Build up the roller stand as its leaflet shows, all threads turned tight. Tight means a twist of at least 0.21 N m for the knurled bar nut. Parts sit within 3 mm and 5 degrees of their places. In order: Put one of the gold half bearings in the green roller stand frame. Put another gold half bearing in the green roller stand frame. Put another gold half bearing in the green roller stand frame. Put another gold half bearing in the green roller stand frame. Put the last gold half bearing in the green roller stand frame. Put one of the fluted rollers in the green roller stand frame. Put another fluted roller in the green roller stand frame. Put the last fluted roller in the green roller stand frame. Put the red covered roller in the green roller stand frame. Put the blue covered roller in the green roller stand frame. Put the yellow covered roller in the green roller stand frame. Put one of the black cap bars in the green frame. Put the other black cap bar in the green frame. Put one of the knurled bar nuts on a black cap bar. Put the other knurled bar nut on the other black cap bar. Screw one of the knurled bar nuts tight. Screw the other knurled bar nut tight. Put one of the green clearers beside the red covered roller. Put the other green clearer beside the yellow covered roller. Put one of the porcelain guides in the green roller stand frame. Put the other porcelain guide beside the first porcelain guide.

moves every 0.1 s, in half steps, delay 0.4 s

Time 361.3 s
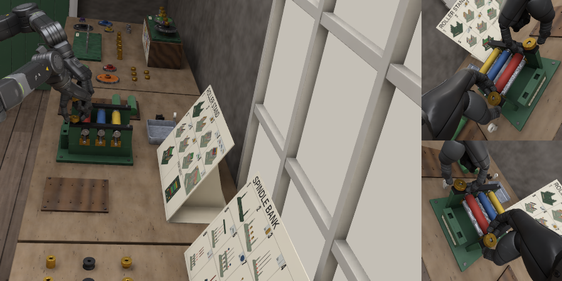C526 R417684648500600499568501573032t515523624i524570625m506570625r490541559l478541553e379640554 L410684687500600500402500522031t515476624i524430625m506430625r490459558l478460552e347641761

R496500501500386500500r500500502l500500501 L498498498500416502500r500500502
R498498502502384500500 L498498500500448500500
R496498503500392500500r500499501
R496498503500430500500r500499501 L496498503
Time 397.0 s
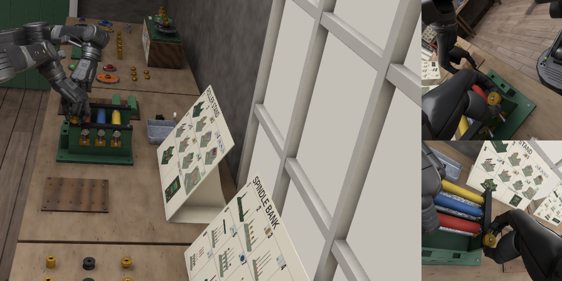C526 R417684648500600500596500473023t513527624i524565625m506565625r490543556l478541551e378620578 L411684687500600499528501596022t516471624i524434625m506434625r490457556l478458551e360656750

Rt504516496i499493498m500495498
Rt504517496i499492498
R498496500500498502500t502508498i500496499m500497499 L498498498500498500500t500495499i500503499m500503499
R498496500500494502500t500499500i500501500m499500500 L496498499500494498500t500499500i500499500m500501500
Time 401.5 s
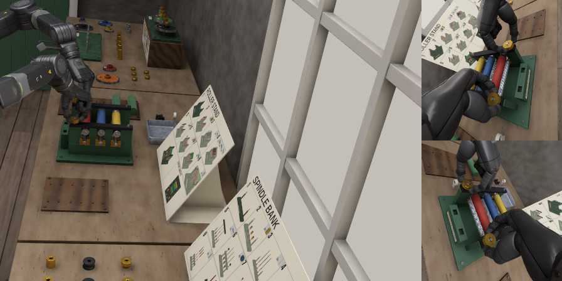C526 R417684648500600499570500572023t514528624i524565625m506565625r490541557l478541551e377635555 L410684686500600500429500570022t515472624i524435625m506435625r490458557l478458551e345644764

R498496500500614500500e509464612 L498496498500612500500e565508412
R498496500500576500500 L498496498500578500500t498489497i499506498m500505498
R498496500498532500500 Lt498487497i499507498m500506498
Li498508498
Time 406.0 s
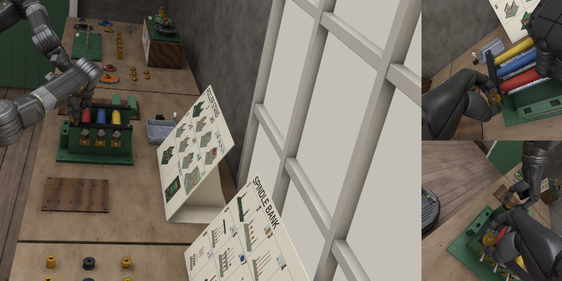C526 R417684648501600499473501596022t514528624i524565625m506564625r490540559l479540553e387653564 L410684686499600500404499474020t522471624i524435625m505437625r490460559l479460554e350625747

R498498498500492500500r500501499l500501499 L498498498500492500500t489481494
L498498498t488481493m501505498r500499499
Li499511497r500498499
Ri499490497r499501499
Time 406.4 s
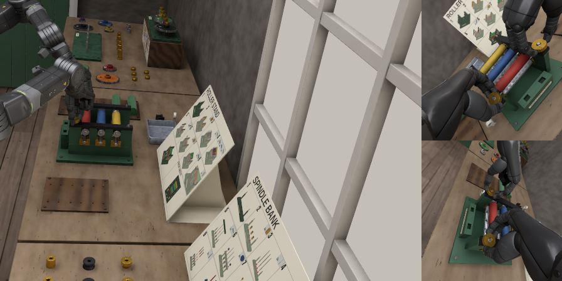C526 R417684648501600499519501598022t514527624i524564625m507564625r490541557l478541552e382649555 L411684687500600500402500519020t522471625i523434626m505438625r490459557l478459551e344632759

hold
Lt494487496i499507498m500504498
Lt499497500i500502500m500501500
Lt500501500i500499500m500499500r500501500
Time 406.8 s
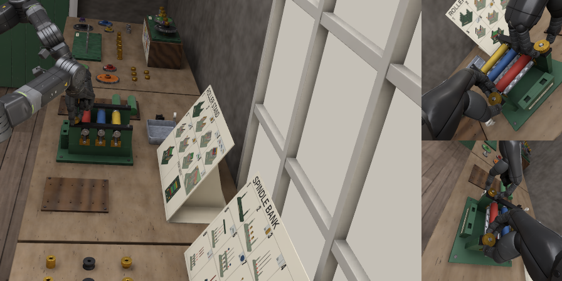C526 R417684648501600499513501599022t515528624i524565626m506564625r490542556l478542551e382649555 L411684687500600500401500512021t518472625i524434625m506437625r490458556l478458551e345632758

Lt500501500i500499500m500498500
Lt499501500i500498500m500498500
Lt499502500i500497500m500498500
Lt498504500i500496500m500495500r500501502l500501501
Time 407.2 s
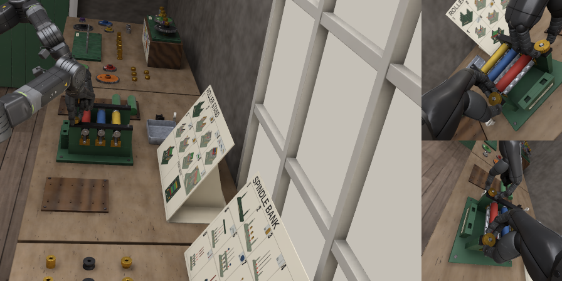C526 R417684648501600499513501599022t515528624i524565626m506564625r489542556l478542551e382650555 L411684687500600500401500512023t519473625i524434626m505437625r490457556l478458551e345632758

Lt498503499m501494500r500501506l500500503
Lt498502499m501496500l500501503
Lt498500500i499500500l501502506
R498498500500510500500 Lr500500502
R498498500500540500500 Lr500500502l500500503
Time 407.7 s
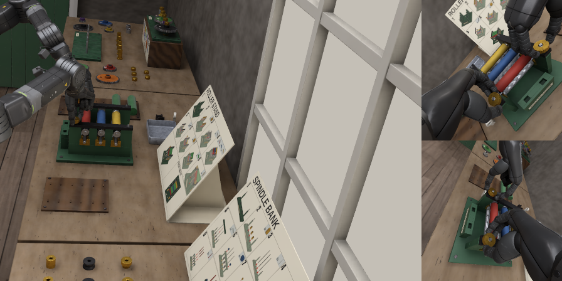C526 R417684648501600499513501599022t515528624i524565626m506564625r489542556l478542551e382650555 L411684687500600500401500513029t518476625i524430626m505433625r490458556l478458551e345632758

R498498500500562498500e483466487 Lr500500502l500500502
R498498500502558498500 Lr500500502
R498498500502546500500 L498498500500502500500r500500502
R500498500500540500500 L500500500500508500500
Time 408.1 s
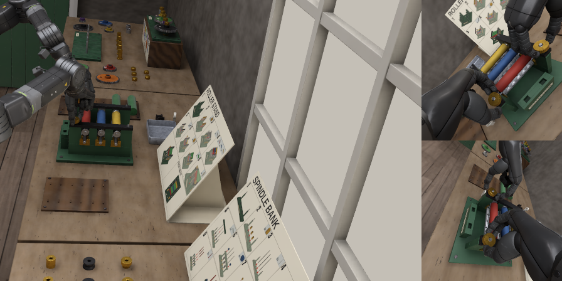C526 R417684648501600499516501599022t515528624i524565626m507564625r489542556l478542551e382649555 L411684687500600500401500513034t515478625i524429626m506429625r490459562l479461557e345632758

R500498500500540500500 L500498500500516500500r500501501
R498496500500540500500t506519494r500501500e496472511 L498498500500526500500
R498498500500540500500 L498498500500536500500
R500498500500538498500 L498498502500538500500
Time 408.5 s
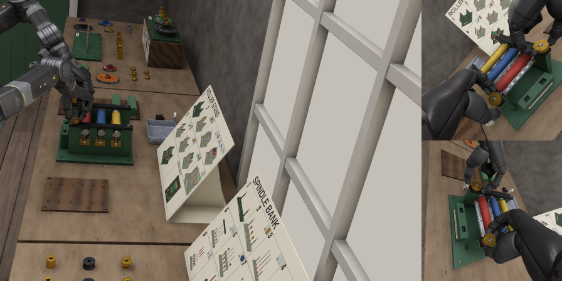C526 R417684648501600500552500586022t514528624i524565626m507565625r489542556l478542551e379644553 L410684687500600500401500513033t515477625i523429626m506429625r490459565l478461559e345632758

R500496500500536498500t509519494 L498496500500536500500
R500496500500528500500 L498498500500526500500
R500498500500518500500 L498498500500516498500e498504502
R500498498500514500500t510520494m499491496 L498498498500512498500
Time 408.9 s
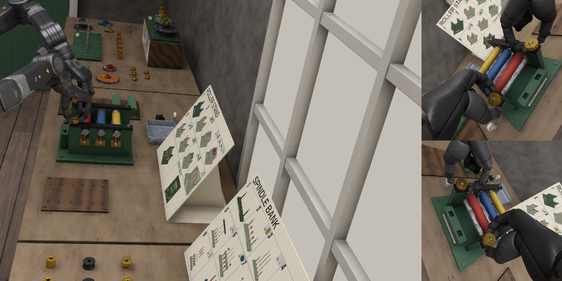C526 R417684648501600499574500568022t511528624i525564625m507565625r490543556l478542551e379639555 L411684687499600500405499531033t515477625i523429626m506429625r490460566l478461559e344635761

R500496498500514500500 L498498498500512500500
R500496498500514500500 L498498498498514500500
R498498498500496500500t512520494i497492497m499490496 L498498500500496500500
hold
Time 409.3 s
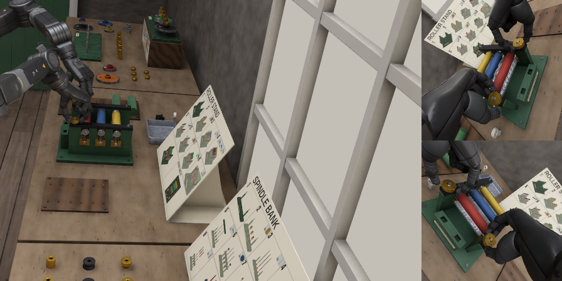C526 R417684648501600499585499552021t511528624i525563625m507565625r490543556l478542551e379636557 L411684687500600500413500549033t515477625i523429626m506429625r490460566l478461559e343638763

R500498498
hold
hold
Rt506510498i499496499m500495499 Lt500494500i500506500m500504501
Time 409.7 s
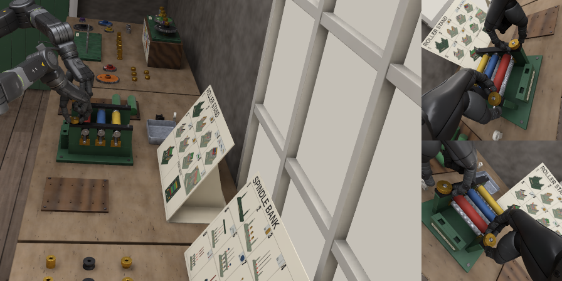C526 R417684648501600499587499548021t511528624i525563625m506565625r490543556l478542551e379636558 L411684687500600500415500553033t515477625i523429626m506429625r490460566l478461559e343639763

Rt499500500i501500500m500499500
Rt500499500i500501500m500501500 Lt500494500i500506500m500505500
Rt501499500i500502500m500502500 Lt500498499i500501499m500506499
Rt501499500i499502500m500502500 L498498498t500491497i499506498m500504498
Rt501498500i500503500m500503500 Lt502478492i498513496m499509496r500499498l501500498
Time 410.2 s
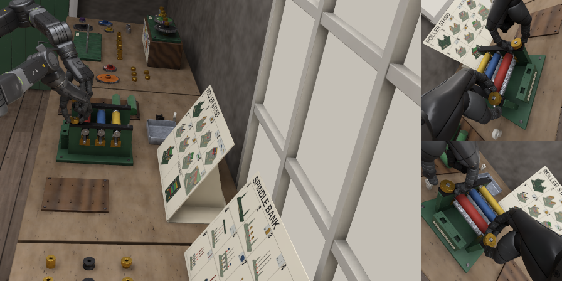C526 R417684648501600499586499551022t512528624i524564625m506565625r490543556l478542551e379636558 L410684687500600500414500551031t515476625i523430626m506430625r490460566l478461559e343638763

Rt501496500i500503500m500503500 Lt502473490i498515495m499511495r500500497
Rt500497500 Lt503472489i498516495m500512495r500500497l501500497
Rt501499500i500502500r500499502l500499501 Lr500500497
Rt502500500r500498506l501498505 Lr500500497l500500498
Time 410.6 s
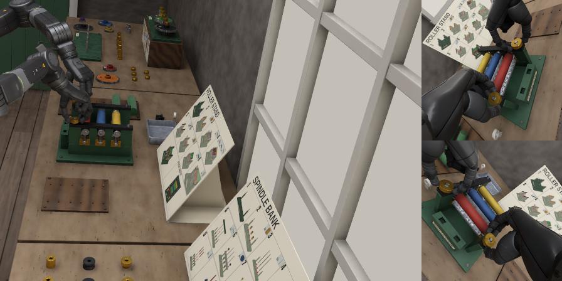C526 R417685648501600499587499550027t512525624i525566625m506567626r490543556l478542551e379636558 L411684687500600500414500551024t515473624i524433626m506435625r490460566l478461559e343638763

Ri499501500r500499504l500499504 L498496498500506500500t502473490r500500497l500500498
Rr500497504l501498504 L498496498500520500500t502475491i498515496m499511496r500500497l500500498
Rr500498504l501499504 L498496498500530500500t502476492i498514496m499510496l500499498
Rl501499504 L498496500500534498500r500499497l500499498
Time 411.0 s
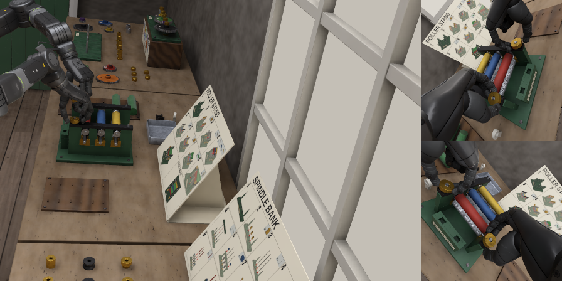C526 R417685648501600499587499550033t512522624i525569625m506570626r490543556l478541551e379636558 L410684687500600500414500551021t515471624i524434625m506435625r490460562l479460556e343638763

L498498500500534498500t502478492i498513496m500509496l500499498
Rr500500502 L498498498500534500500t502478493m500508497
Rr500501501 L498496498500532502500t501479493r499499499l500499499e509512496
Rr500501501 L498496498500528500500l500499499
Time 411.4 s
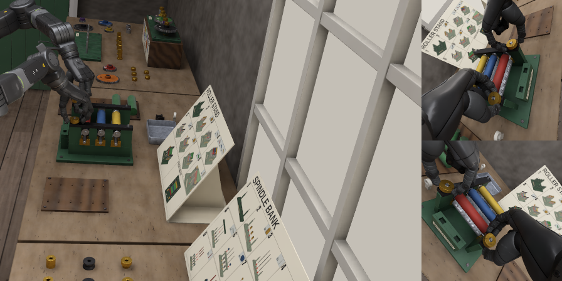C526 R417685648501600499587499550033t514522624i524570625m506570626r490539562l479539557e379636558 L410684687500600501421500561021t515471624i524434626m506435625r490460559l479460554e343640764

L498498498500520500500
L498498500500510500500i499512497r500498499
hold
Lt502480494
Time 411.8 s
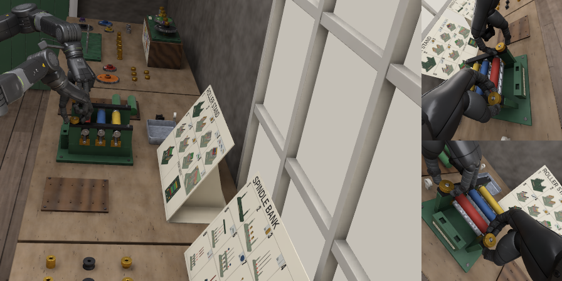C526 R417685648501600499587499550033t514522624i524570625m506570626r490540565l479539559e379636558 L411684687500600500438500578021t515471624i524434626m506435625r490459557l478459552e345644764

Li498512496m500508497
hold
Lt502481494
hold
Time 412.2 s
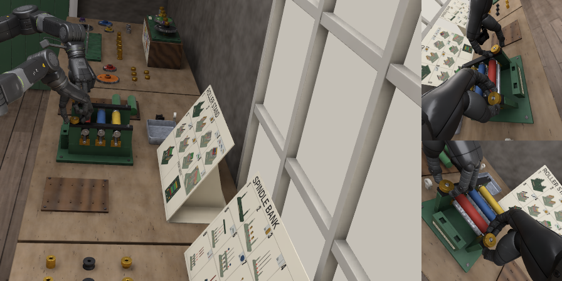C526 R417685648501600499587499550033t514522624i524570625m506570626r490540566l479539559e379636558 L411684687500600500445500584021t515471624i524434626m506435625r490457556l478458551e346645764

hold
R496496501 L496496501
Lt502480493
hold
Lt503476492i497514496m500510496
Lt503473490i497516495m500512495
L496496499500502500500t503471488i497518494
L496496499500516500500t503473490i498517495
L496496499500530500500t503475491i498516495m500511496
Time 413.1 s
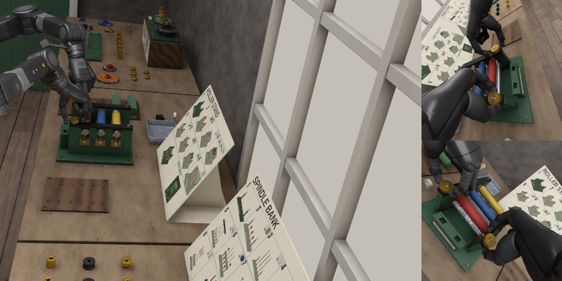C526 R417684648501600499587499550033t514522624i524570625m506570626r490540566l479539559e379636558 L411684687500600500445500583021t515471624i524434625m506435625r490457556l478458551e346645764

L496496499500538500500t503476491
L496496499500540500500t503477492i498515495m500510496
L496496499500540500500t502478493i498514496
L496496499500540500500t502479493m500509496e523506479
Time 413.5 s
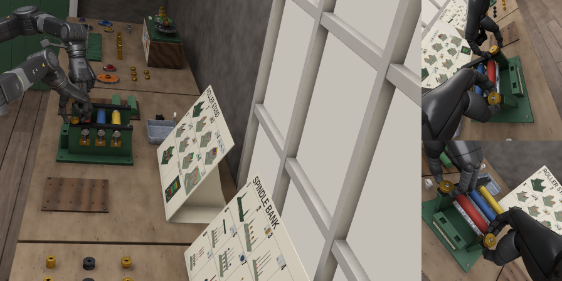C526 R417684648501600499587499550033t514522624i524570625m506570626r490540566l479539559e379636558 L411684687500600500451500587021t515470624i524433626m506435625r490457556l478458551e346646764

L496496499500540500500t502480493i498513496
L496496501500538500500
L496496501500540500500t503481494m500509497
L494496499500538502500t502480494
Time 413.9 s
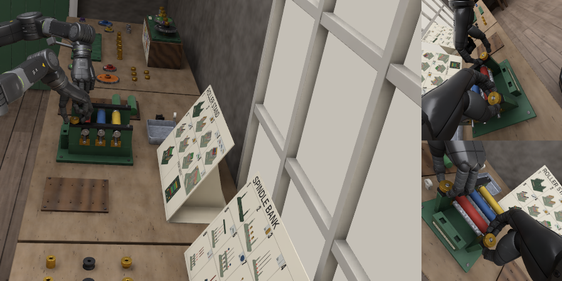C526 R417684648501600499587499550033t514522624i524570625m506570626r490540566l479539559e379636558 L411684687500600500476500597021t515471624i524434626m506435625r490457556l478458551e350650761

L492496500502524502500t500479493i498515496
L496498501500500500500
hold
hold
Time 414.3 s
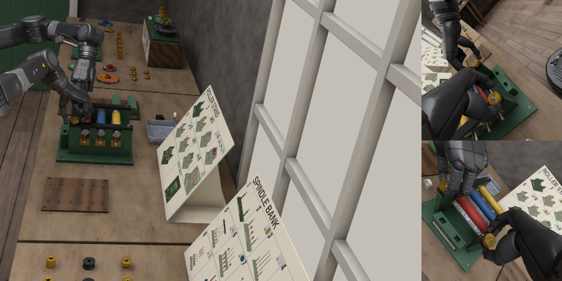C526 R417684648501600499587499550033t514522624i524570625m506570626r490540566l479539559e379636558 L411684687501600500504500600022t517471624i524433626m506435625r490457556l478458551e354652757

hold
hold
L498498500500500500500
Lt498479493m500507497
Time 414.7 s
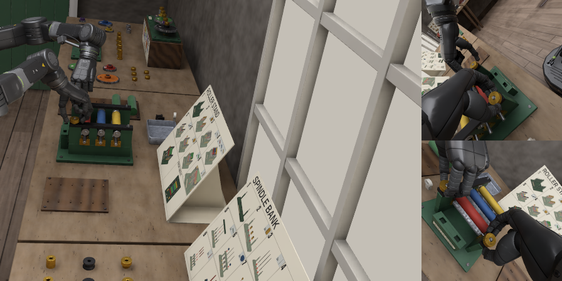C526 R417684648501600499587499550033t514522624i524570625m506570626r490540566l479539559e379636558 L411684687501600500506500600021t517471624i524433626m506436625r490457556l478458551e355652756

hold
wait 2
L498498500500500500500
hold
hold
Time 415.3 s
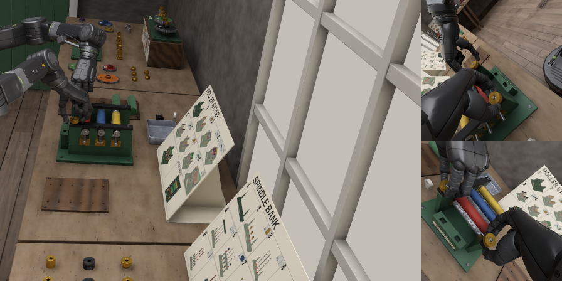C526 R417684648501600499587499550033t514522624i524570625m506570626r490540566l479539559e379636558 L411684687501600500505500600021t516471624i524433626m506436625r490457556l478458551e355652756

hold
Lt500487496i498510497m500504498
Lt500497499i500502499m500501499
Lt500501500i500499500m500499500
Lt500501500i500499500m500499500
Lt500502500i500498500m500498500
Lt500502500i500498500m500497500
Lt500504500i500496500m500495500r500501502l500501501
Li499498500r500503503l501503503
Li499500499r500501505l500501504
Lt499501500r500501503l500501503
Li500501500r500499505l500499504
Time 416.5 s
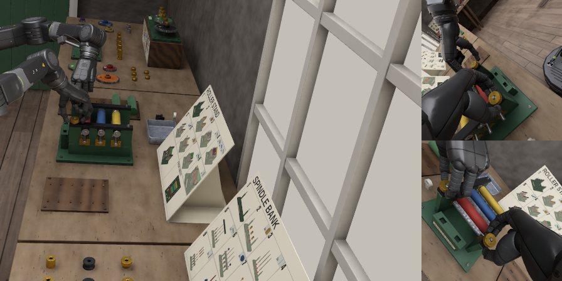C526 R417684648501600499587499550033t514522624i524570625m506570626r490540566l479539559e379636558 L411684687500600500505500600028t516474624i524429626m506432625r490457556l478458551e356652755

L496498501500496500500r500501505l501501504
Ll501501504
L496496499500496500500r500500502
Lr500500501
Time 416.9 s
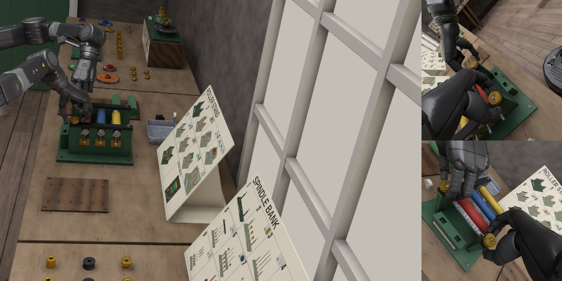C526 R417684648501600499587499550033t514522624i524570625m506570626r490540566l479539559e379636558 L411684687500600500505500600033t515477624i523429625m506429625r490459561l478460555e356652755

hold
L498498500
Lt500497500i500505500m500503500
Lt500495500i500506500m500504500
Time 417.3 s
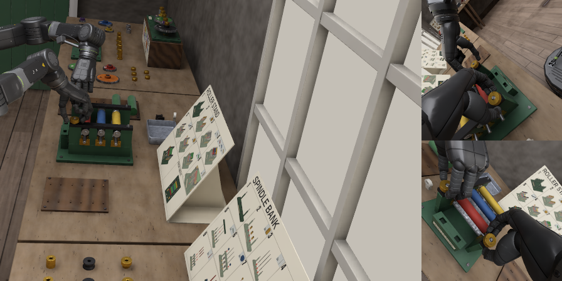C526 R417684648501600499587499550033t514522624i524570625m506570626r490540566l479539559e379636558 L411684687500600500503500600033t515477624i524429626m506429625r490459565l479461559e355652756

Li500506500m500504500
Lt500496500i500501499m500504500
Lt500501500m500504500
Lt500498500i500504499m500501500
Lt502481494i498513497m500508497r500500498l500499499
Lt504468488i497518495m500513494r500500497l501500497
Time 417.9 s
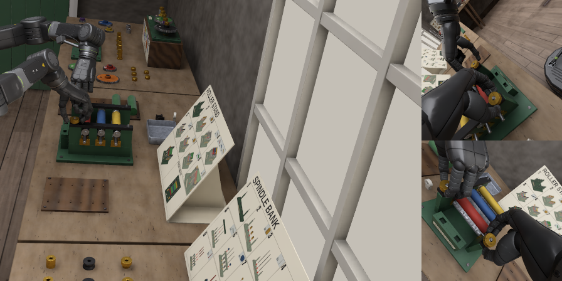C526 R417684648501600499587499550033t514522624i524570625m506570626r490540566l479539559e379636558 L411684687500600500503500600026t515473624i524432626m506433625r490460566l479461560e355652756

L496498501500504500500i497518495m500513494r500500497l501500497
L496498501500516500500t504472489r500500497l501500497
L496498501500528500500t504472489i498519494r500500497
L496498501500534500500t504471488m499513494r500500497l500500498
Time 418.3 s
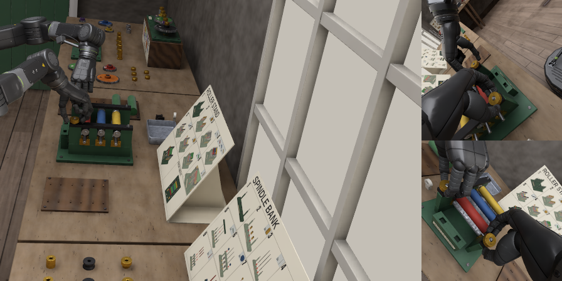C526 R417684648501600499587499550033t514522624i524570625m506570626r490540566l479539559e379636558 L411684687500600500503500600022t515471624i524434625m506435625r490460565l479461559e355652756

L496498501500536500500t502470487i497520493r500500497l500500498
L494498501500536500500
L494498501500532500500t499472489m501510496r500499497l500499498
hold
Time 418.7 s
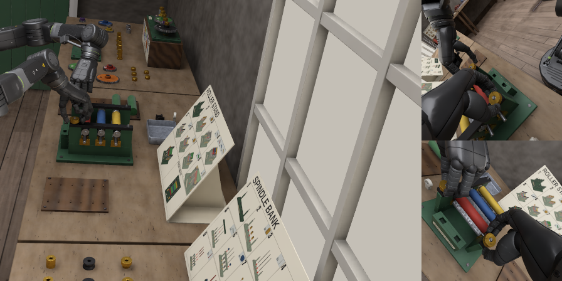C526 R417684648501600499587499550033t514522624i524570625m506570626r490540566l479539559e379636558 L411684687500600499516501599021t517470624i524433626m506436624r490460561l479461555e357653754

Lt496473489i499520493m501509496l500499498
Lt495474490i499519494r499499499l500499499
Lt494475490m500508496l500499499
Lt493476491i498518495m500508497r500498499l500499499
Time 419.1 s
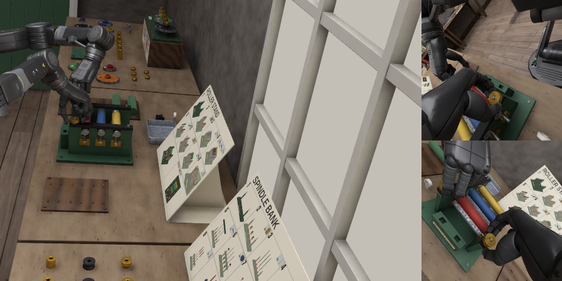C526 R417684648501600499587499550033t514522624i524570625m506570626r490540566l479539559e379636558 L412684686500600499537501593020t520470624i522432626m505437624r490459558l479460553e361654749

Li498517495
hold
Lt494477492
Lt496485495i499511497m500505498
Lt499496499i500503499m500501499
Lt501500500i500499500m500499500
Lt500501500i499498500m500499500
Lt500502500i499498500m500498500
L496498501500502500500t500502500i500498500m500498500
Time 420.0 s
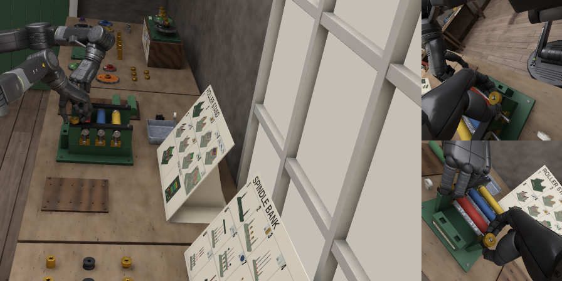C526 R417684648501600499587499550033t514522624i524570625m506570626r490540566l479539559e379636558 L411684686500600499537501593021t518471624i524433626m505436625r490457556l478458551e361654748

Lt499506500i500495500m501494500r500501502l500501501
Lt498506500i500497499m501493500r500503504l501502505
L498498500t497504500m501495500r500502506l500501504
Lm501499500r500501503l501502504
L498492500r500500502l501501504
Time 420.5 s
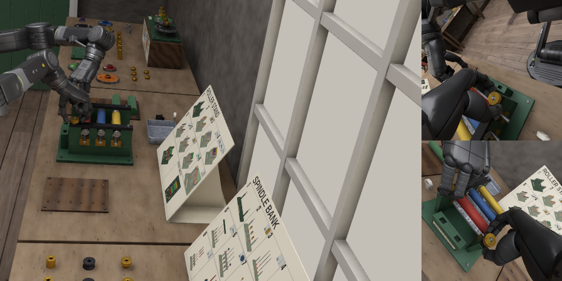C526 R417684648501600499587499550033t514522624i524570625m506570626r490540566l479539559e379636558 L411684687500600499538501592027t518473624i524430626m505433625r490457556l478458551e361654748

L498474500i500501500r500500502l501501504e501482494
L501460504500496500500e502476491
L509460517502484500500r500500502e494478501
L516474530502472500500r500500502e487486515
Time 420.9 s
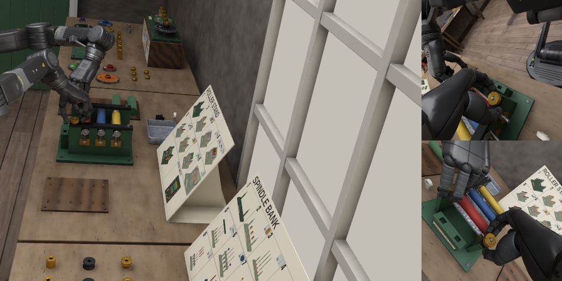C526 R417684648501600499587499550033t514522624i524570625m506570626r490540566l479539559e379636558 L411684687500600499538501592036t516478624i524427625m506427625r490459561l478460555e361654748

L524484540500464500500e484490521
L527494544500462500500r500500502
L527496546500460500500
L527500546500460500500
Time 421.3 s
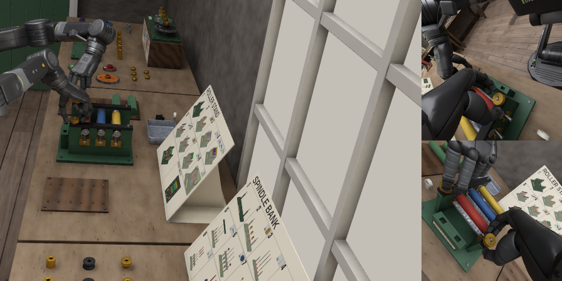C526 R417684648501600499587499550033t514522624i524570625m506570626r490540566l479539559e379636558 L412678688500600500534500594036t515479624i524428625m507428625r490460563l479461559e361651748

L527502544500462498500
L527504544502462498500
L525504544502462500500
L527504544500462500500e487496515
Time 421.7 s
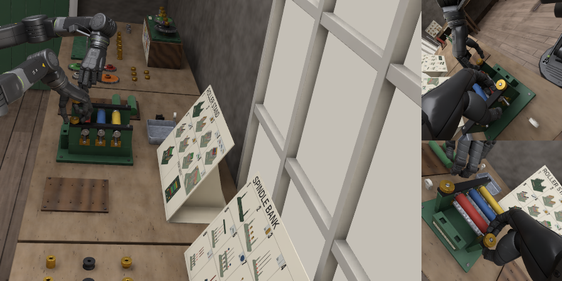C526 R417684648501600499587499550033t514522624i524570625m506570626r490540566l479539559e379636558 L418677697500600500508500600036t515479624i524428625m507428625r491460566l479461559e357649753

L527506544500462498500e483496517
L527506544500462498500
L527508544500462500500
L527506544502462500500
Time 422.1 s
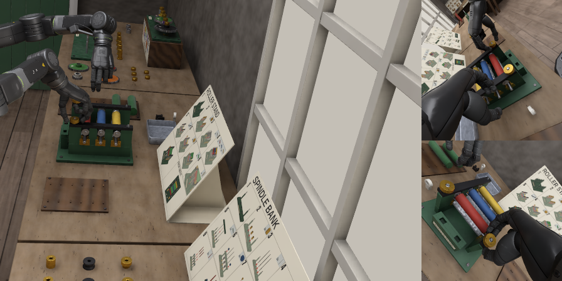C526 R417684648501600499587499550033t514522624i524570625m506570626r490540566l479539559e379636558 L424678706500600500479500598036t515479624i524428625m507428625r491460566l479461559e353650758

L524508542502462500500
L526508542500462500500
L527510544500462498500
L527512544502462498500e493494505
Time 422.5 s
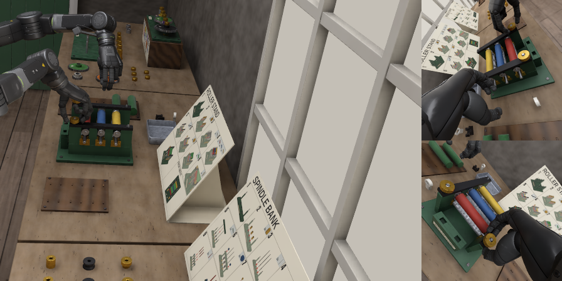C526 R417684648501600499587499550033t514522624i524570625m506570626r490540566l479539559e379636558 L430679716500600500453500588036t515479624i524428625m507428625r491460566l479461559e350649761

L526512542502462500500
L526510540500462500500
L526514540500462500500
L524516542502462500500
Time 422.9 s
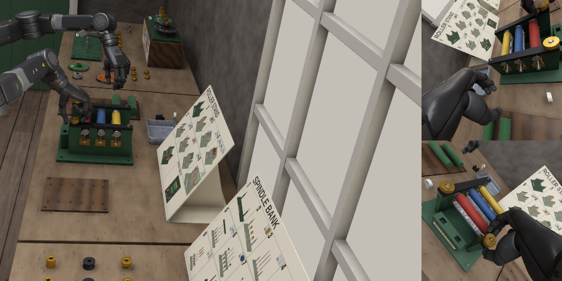C526 R417684648501600499587499550033t514522624i524570625m506570626r490540566l479539559e379636558 L436682725500600500431500572036t515479624i524428625m507428625r491460566l479461559e348650763

L524518540502462498500
L524518540500460498500
L524520540500462500500
L524522538500462500500e514494487
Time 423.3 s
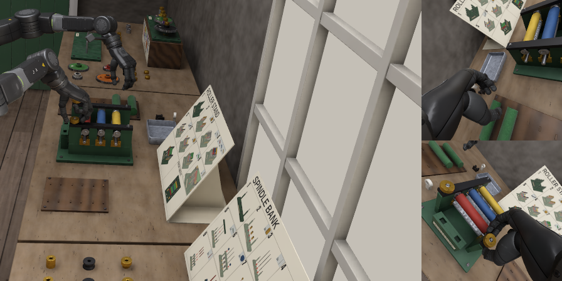C526 R417684648501600499587499550033t514522624i524570625m506570626r490540566l479539559e379636558 L442685734499600500414499550036t515479624i524428625m507428625r491460566l479461559e347649763

L523526534502462500500e510498488
L520528533502462500500e512504488
L517534527500462500500e514508487
L514534520500466498500e510508490
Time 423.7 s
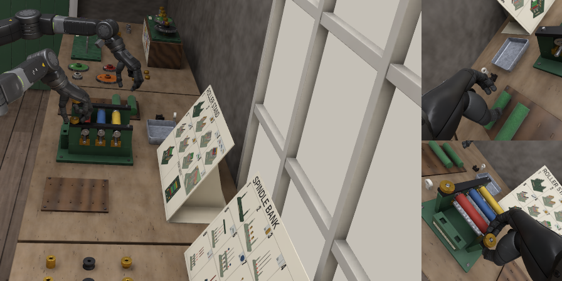C526 R417684648501600499587499550033t514522624i524570625m506570626r490540566l479539559e379636558 L447689743500600500403500524036t515479624i524428625m507428625r491460566l479461559e348649763

L506536511502476500500e507512493
L501530504502486500500e507508495
L498514500
hold
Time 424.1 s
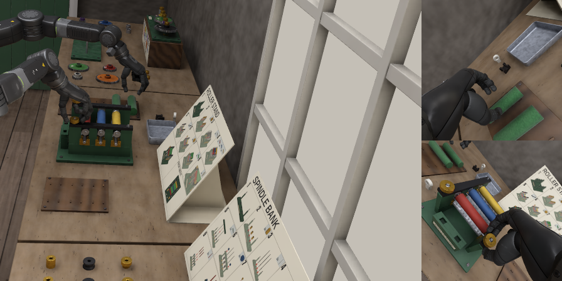C526 R417684648501600499587499550033t514522624i524570625m506570626r490540566l479539559e379636558 L452696750499600500400499496036t515479624i524428625m507428625r491460566l479461559e350649761

L498496498
hold
hold
hold
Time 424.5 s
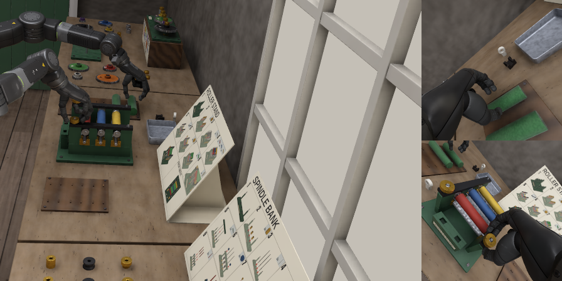C526 R417684648501600499587499550033t514522624i524570625m506570626r490540566l479539559e379636558 L453703752500600500401500484036t515479624i524428625m507428625r491460566l479461559e351651760

hold
L497496496
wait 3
L494514501500498500500t500503500i500497500m500497500
L491530504
L491540504
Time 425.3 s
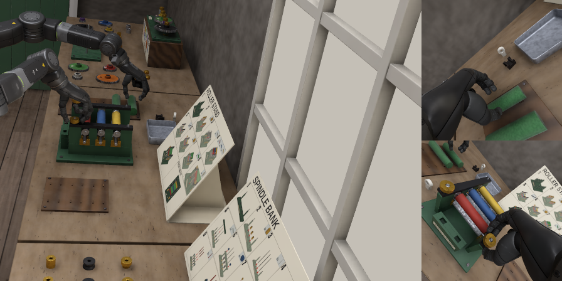C526 R417684648501600499587499550033t514522624i524570625m506570626r490540566l479539559e379636558 L453702752500600501401500484036t515479624i524428625m507428625r491460566l479461559e351651760

L496534501
L498520498
hold
hold
Rt501499500i500502500m500502499 Lt500497500i500502500m500502500
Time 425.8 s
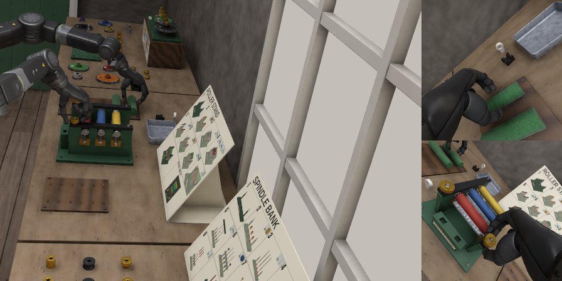C526 R417684648501600499587499550033t514522624i524570625m506570626r490540566l479539559e379636558 L452708753500600500401500483041t515481624i524425625m507425625r491460566l479461559e350653761

Lt500494500i500508500m500508500
Rm500502500 Li500504500m500510500
Lt500496500i500505500m500504500
Lt500499500i500501500m500499500
L498498498t501483495i499508498m499506497r500500499l500499499
